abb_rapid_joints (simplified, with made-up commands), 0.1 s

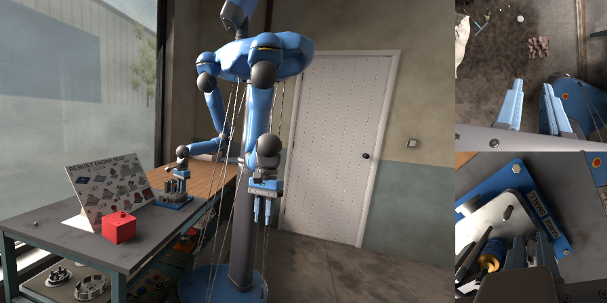R joints -3 -34 117 0 -83 170, 217 -209 79, 0 0 -100, -23 97 0, 16. L joints 51 -8 125 -1 -107 144, 286 470 226, 10 14 -98, 26 -96 -11, 24. Torso joints 834. Base. Camera 762 862 527, -62 -77 -17, -78 62 8
T_ROB_R: MoveAbsJ [-2.9,-34.4,117.4,0.1,-83.0,169.8], v10, fine, tool0;
T_ROB_R: g_MoveTo 16.1;
T_ROB_L: MoveAbsJ [50.7,-7.6,124.7,-0.6,-106.8,144.0], v10, fine, tool0;
T_ROB_L: g_MoveTo 24.2;
Set_torso [834.4];
Set_base [0.0,0.0,0.0];

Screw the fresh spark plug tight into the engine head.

T_ROB_R: MoveAbsJ [-3.4,-34.5,117.4,0.0,-82.8,170.7], v20, fine, tool0;
T_ROB_R: g_MoveTo 26.1;
T_ROB_L: MoveAbsJ [50.8,-7.6,124.6,-0.5,-106.8,143.9], v10, fine, tool0;
Set_base [-0.1,0.0,0.0];
